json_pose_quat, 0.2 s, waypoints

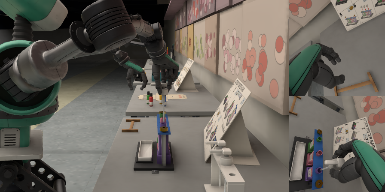R 481 -53 1124, 2 0 -100, 74 67 1, 25, tips 15 27 124, 23 67 125, 6 69 125, -10 43 56, -22 42 51. L 522 406 1065, 0 0 -100, -98 21 0, 34, tips 15 -22 124, 23 -71 125, 6 -71 125, -10 -41 66, -22 -40 59. Base. Camera 83 -1092 1297, 30 94 -17, 95 -31 -1
{"right": {"position": [0.481, -0.053, 1.124], "rotation": [0.007, 0.403, 0.915, 0.004], "gripper": 0.025, "thumb": [0.015, 0.027, 0.124], "index": [0.023, 0.067, 0.125], "middle": [0.006, 0.069, 0.125], "ring": [-0.010, 0.043, 0.056], "little": [-0.022, 0.042, 0.051]}, "left": {"position": [0.522, 0.406, 1.065], "rotation": [0.001, 0.628, -0.778, -0.002], "gripper": 0.034, "thumb": [0.015, -0.022, 0.124], "index": [0.023, -0.071, 0.125], "middle": [0.006, -0.071, 0.125], "ring": [-0.010, -0.041, 0.066], "little": [-0.022, -0.040, 0.059]}, "base": [0.000, 0.000, 0.000]}

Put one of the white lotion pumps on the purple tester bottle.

{"right": {"position": [0.480, -0.053, 1.060], "rotation": [-0.003, 0.411, 0.912, -0.003], "gripper": 0.009, "thumb": [0.015, 0.040, 0.121], "index": [0.023, 0.061, 0.124], "middle": [0.006, 0.060, 0.122], "ring": [-0.010, 0.043, 0.055], "little": [-0.021, 0.041, 0.052]}, "left": {"rotation": [0.001, 0.623, -0.782, 0.001], "index": [0.024, -0.070, 0.125], "middle": [0.006, -0.072, 0.125], "ring": [-0.010, -0.041, 0.065], "little": [-0.021, -0.040, 0.058]}}
